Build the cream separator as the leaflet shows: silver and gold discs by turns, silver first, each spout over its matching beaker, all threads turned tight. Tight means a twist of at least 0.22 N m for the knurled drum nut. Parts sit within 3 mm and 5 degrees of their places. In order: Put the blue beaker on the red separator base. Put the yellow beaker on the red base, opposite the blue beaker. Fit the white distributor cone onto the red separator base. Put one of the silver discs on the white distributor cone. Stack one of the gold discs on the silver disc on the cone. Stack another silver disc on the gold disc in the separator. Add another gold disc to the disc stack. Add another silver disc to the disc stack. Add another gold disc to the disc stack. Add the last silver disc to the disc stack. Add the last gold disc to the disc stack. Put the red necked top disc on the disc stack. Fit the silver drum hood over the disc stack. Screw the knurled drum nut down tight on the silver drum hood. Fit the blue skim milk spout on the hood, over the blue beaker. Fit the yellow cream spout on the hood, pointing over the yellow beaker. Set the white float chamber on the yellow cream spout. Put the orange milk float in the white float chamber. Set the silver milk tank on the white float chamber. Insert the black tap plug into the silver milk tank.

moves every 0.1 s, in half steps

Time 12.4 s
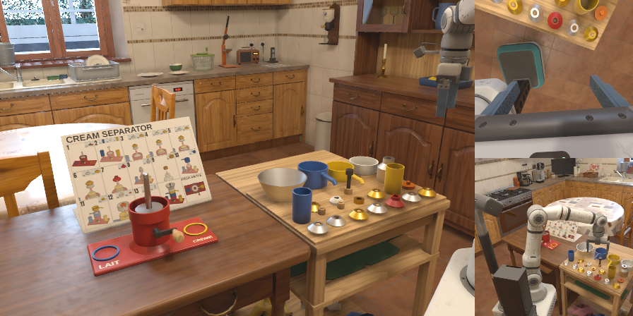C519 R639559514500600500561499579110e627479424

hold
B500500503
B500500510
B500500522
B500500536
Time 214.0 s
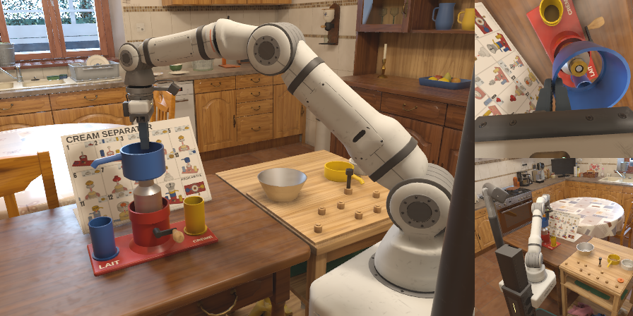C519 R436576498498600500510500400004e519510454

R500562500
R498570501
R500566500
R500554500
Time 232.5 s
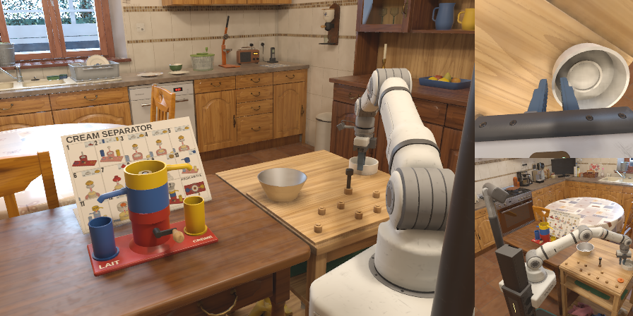C519 R612633597500600500546500589019e598541511

hold
hold
R500498500500500500481
hold
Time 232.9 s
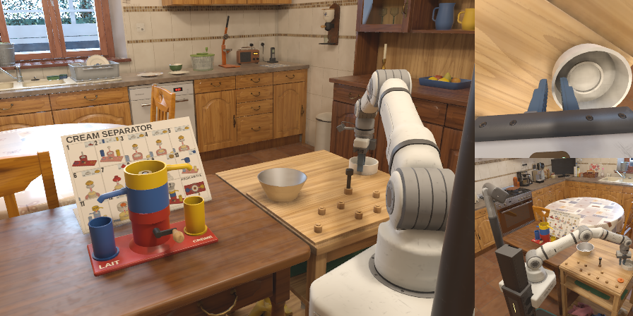C519 R612634597500600500546500589019e598541511

hold
R499500498
hold
hold
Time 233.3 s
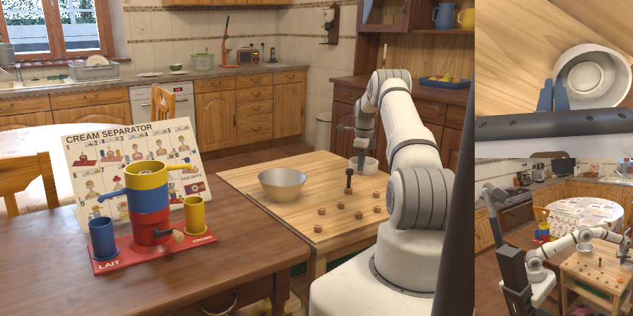C519 R612634597500600500546500589002e598541511

hold
R495474497
R487450491
R461436472
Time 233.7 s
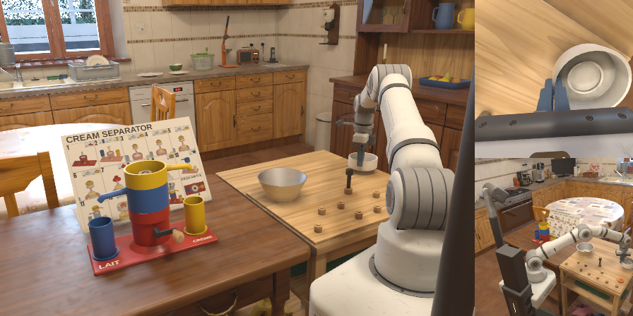C519 R610628596500600500546500589002e598538510

R434442452
R415452441
R409464436
R411470434
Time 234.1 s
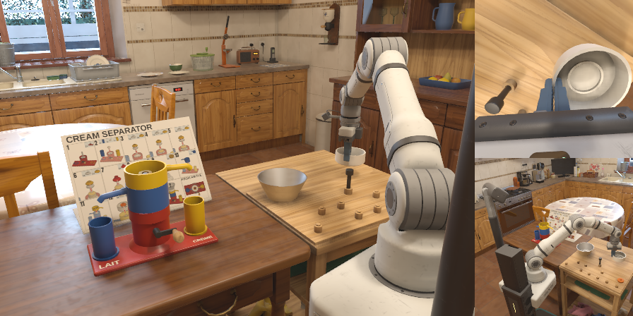C519 R593619584500600500546500589002e589521501

R411470436
R409470436
R409472436
R409470436
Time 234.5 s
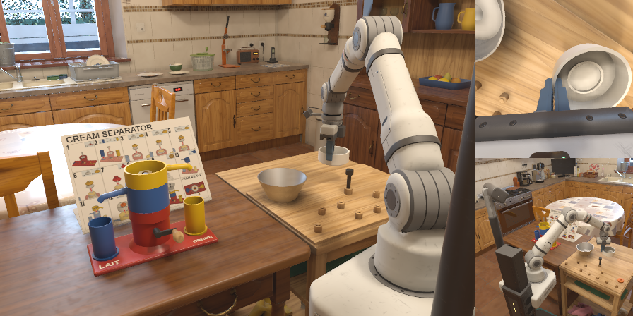C519 R576614573500600500546500589002e580508492

R409470436
R409470436
R411472436
R411470436
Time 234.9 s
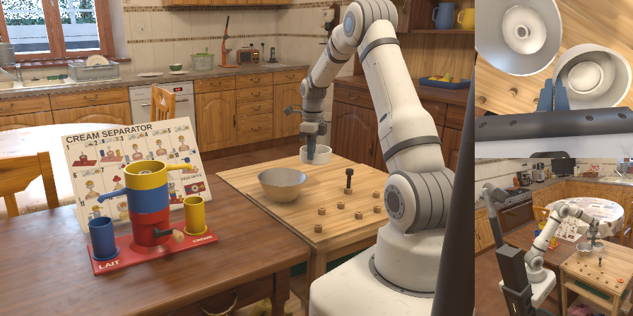C519 R558608560500600500546500589002e572500481

R409470436
R409470436
R409472436
R409472436
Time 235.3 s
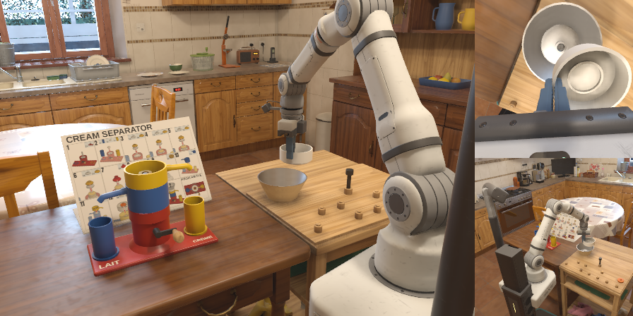C519 R536601545500600500546500589002e565494471

R409470436
R411470436
R411470436500500500500
R411472436
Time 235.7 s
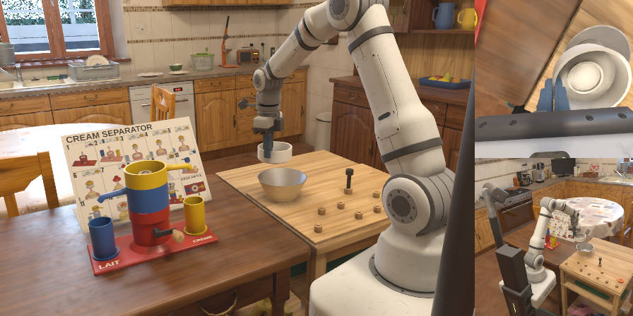C519 R518595532500600500546500589002e560490463

R410472438
R410470438
R409470436
R409470436
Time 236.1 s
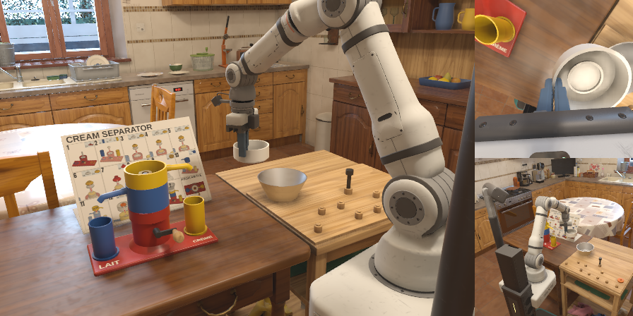C519 R499589519500600500546500589002e554489456

R411472436
R410470438
R409472436
R409470436
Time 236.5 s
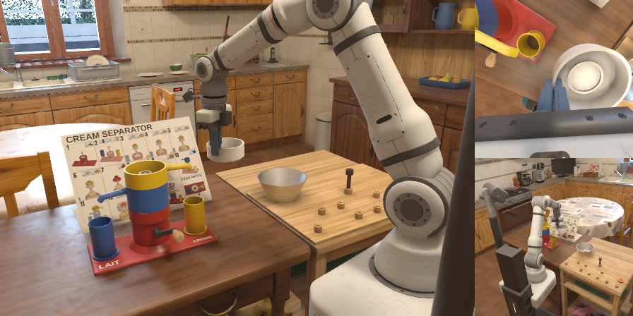C519 R480584506500600500546500589002e547490451

R409472436
R410472438
R410472438
R409470436
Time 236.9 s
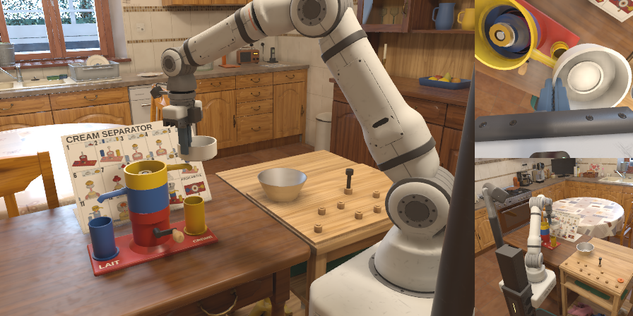C519 R463578495500600500546500589002e539492447

R411470436
R409470436
R410472438
R415480441
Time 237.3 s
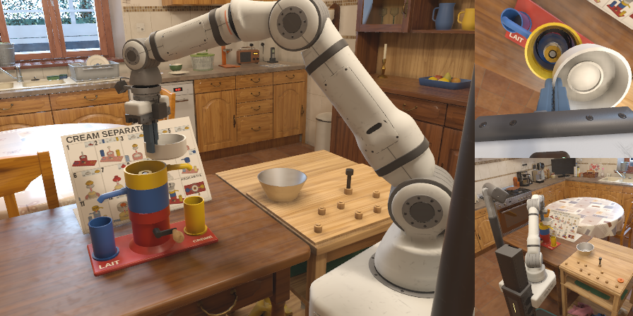C519 R442572480500600500546500589002e528498443

R424488445
R445506461
R469520478
R488518493
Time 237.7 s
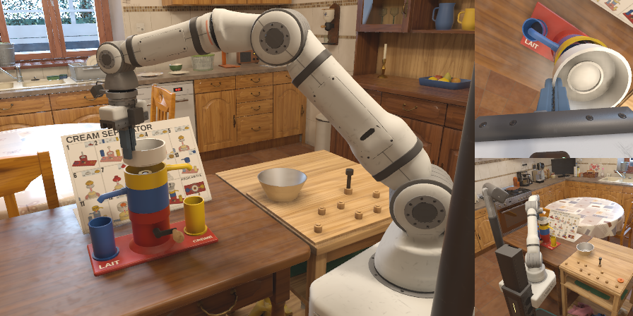C519 R432574473500600500546500589002e520504441

hold
hold
hold
hold
R500506506
